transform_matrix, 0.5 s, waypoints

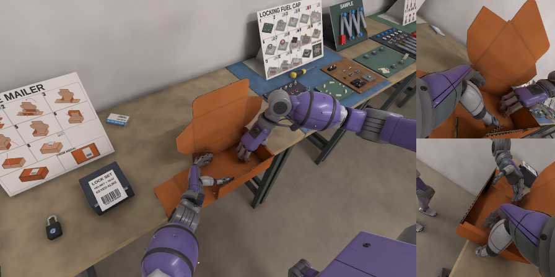R 472 -101 845, -2 -23 -97, 8 97 -23, 55, tips 15 12 124, 21 80 125, 4 83 125, -13 83 122. L 487 64 878, -1 -97 -26, -100 1 0, 90, tips 15 7 124, 21 -97 125, 4 -99 125, -13 -97 122. Base. Camera 183 341 1520, 51 -39 -77, -57 -82 3
right matrix: -0.996 0.083 -0.024 0.472 0.086 0.970 -0.227 -0.101 0.004 -0.229 -0.974 0.845; gripper: 0.055; thumb: 0.015 0.012 0.124; index: 0.021 0.080 0.125; middle: 0.004 0.083 0.125; ring: -0.013 0.083 0.122
left matrix: -0.006 -1.000 -0.010 0.487 -0.262 0.011 -0.965 0.064 0.965 -0.003 -0.262 0.878; gripper: 0.090; thumb: 0.015 0.007 0.124; index: 0.021 -0.097 0.125; middle: 0.004 -0.099 0.125; ring: -0.013 -0.097 0.122
base: 0.000 0.000 0.000

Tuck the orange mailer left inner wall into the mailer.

right matrix: -0.996 0.085 -0.022 0.473 0.088 0.966 -0.243 -0.102 0.001 -0.244 -0.970 0.837; gripper: 0.059; thumb: 0.015 0.014 0.125; index: 0.020 0.091 0.125; middle: 0.004 0.084 0.126
left matrix: -0.005 -1.000 -0.011 0.488 -0.262 0.012 -0.965 0.063 0.965 -0.002 -0.262 0.878; gripper: 0.086; thumb: 0.015 0.000 0.126; index: 0.021 -0.095 0.126; middle: 0.004 -0.101 0.125; ring: -0.013 -0.099 0.122
